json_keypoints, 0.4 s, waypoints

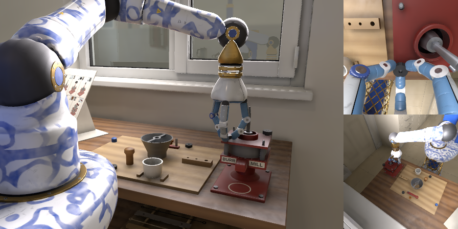R 458 -224 134, 0 0 -100, -48 -88 0, 19, tips 0 -17 146, 14 9 145, -16 8 146. Camera -244 -387 352, 89 41 -23, 42 -91 0
{"arm": {"points": [457.7, -223.9, 254.2, 466.9, -206.7, 134.3, 448.4, -240.7, 134.2], "thumb": [0.0, -17.4, 145.7], "index": [14.3, 8.9, 145.5], "middle": [-15.7, 8.3, 145.8]}}

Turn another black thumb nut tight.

{"arm": {"points": [457.6, -223.9, 254.1, 469.5, -222.4, 134.1, 445.9, -224.8, 134.1], "thumb": [0.0, -5.5, 139.9], "index": [-0.2, 0.9, 137.0], "middle": [-0.8, -0.5, 136.8]}}
